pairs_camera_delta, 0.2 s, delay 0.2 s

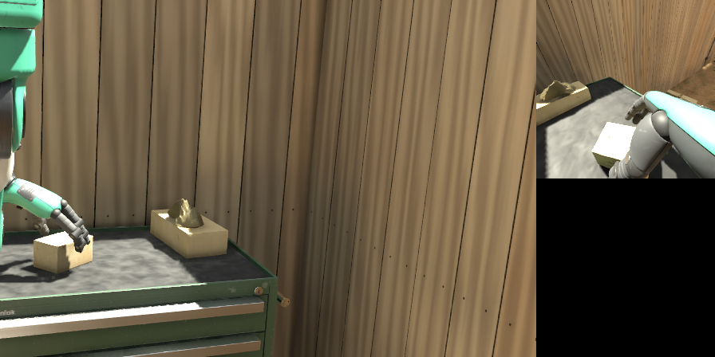R -472 128 1648, 19 73 66, 87 19 -45, 99, tips 21 0 153, 30 119 155, 6 120 154. Camera 582, 8 -97 -21

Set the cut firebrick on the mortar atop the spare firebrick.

position x=-1 y=+27 z=+10 rotation rx=+0.6 ry=+0.0 rz=-0.3 grip=-35 thumb thumb_x=+0 thumb_y=+20 thumb_z=+0 index index_x=+0 index_y=-17 index_z=+0 middle middle_x=+0 middle_y=-19 middle_z=+0
